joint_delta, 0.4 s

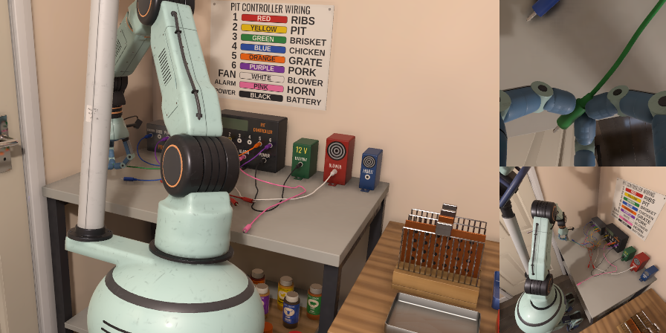R joints -59 28 99 -11 49 -159, 245 438 63, 0 0 -100, -70 -71 0, 8, tips 0 -15 132, 8 6 131, -8 6 131. Torso joints 237. Base. Camera -882 -491 529, 87 39 -30, 42 -90 4

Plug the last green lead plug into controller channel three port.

R558442451523600609492t500512492i493490493m504491494
